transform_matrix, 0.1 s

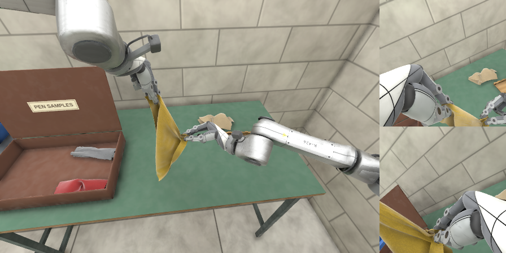R 542 -53 1066, 8 94 -32, 100 -8 0, 0, tips 18 46 135, 26 59 137, 9 55 137, -11 47 60. L 537 40 1245, 0 -24 -97, -100 0 0, 0, tips 18 -44 134, 28 -53 135, 3 -48 134, -11 -47 60. Base. Camera 135 -11 1509, 72 -9 -69, -12 -99 0
right matrix: 0.029 0.997 0.077 0.542 0.318 -0.082 0.945 -0.053 0.948 -0.003 -0.319 1.066; gripper: 0.000; thumb: 0.018 0.046 0.135; index: 0.026 0.059 0.137; middle: 0.009 0.055 0.137; ring: -0.011 0.047 0.060
left matrix: 0.001 -1.000 -0.001 0.537 -0.971 -0.001 -0.238 0.040 0.238 0.001 -0.971 1.245; gripper: 0.000; thumb: 0.018 -0.044 0.134; index: 0.028 -0.053 0.135; middle: 0.003 -0.048 0.134; ring: -0.011 -0.047 0.060
base: 0.000 0.000 0.000

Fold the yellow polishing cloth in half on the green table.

right matrix: 0.029 0.996 0.082 0.542 0.314 -0.087 0.946 -0.051 0.949 -0.002 -0.315 1.064; thumb: 0.020 0.071 0.124; index: 0.022 0.043 0.130; middle: 0.005 0.041 0.129
left matrix: 0.001 -1.000 -0.001 0.538 -0.973 -0.001 -0.229 0.038 0.229 0.001 -0.973 1.247; thumb: 0.020 -0.064 0.126; index: 0.023 -0.042 0.131; middle: 0.005 -0.042 0.130
